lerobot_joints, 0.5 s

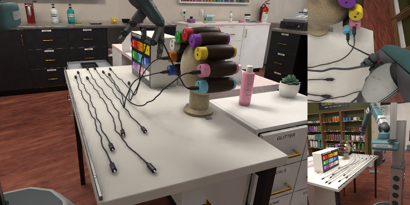R joints 42 38 96 29 -6, 478 -365 258, -30 18 -94, 75 -56 -35, 71, tips 15 -11 123, 15 105 124, 6 44 75. Torso joints 787. Camera 254 -1036 370, 34 87 -36, 93 -36 2
{"j1.pos": 42.3, "j2.pos": 38.2, "j3.pos": 96.0, "j4.pos": 29.0, "j5.pos": -6.4, "grip.pos": 74, "thumb_x.pos": 15.0, "thumb_y.pos": -11.3, "thumb_z.pos": 123.3, "index_x.pos": 15.3, "index_y.pos": 105.1, "index_z.pos": 123.7, "middle_x.pos": 6.2, "middle_y.pos": 43.8, "middle_z.pos": 75.0, "t1.pos": 786.6}

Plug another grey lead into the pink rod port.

{"j1.pos": 42.1, "j2.pos": 36.7, "j3.pos": 95.7, "j4.pos": 30.1, "j5.pos": -6.2, "grip.pos": 73, "thumb_x.pos": 15.0, "thumb_y.pos": -11.5, "thumb_z.pos": 123.6, "index_x.pos": 13.6, "index_y.pos": 104.9, "index_z.pos": 123.5, "middle_x.pos": 6.2, "middle_y.pos": 42.8, "middle_z.pos": 74.0, "t1.pos": 786.7}
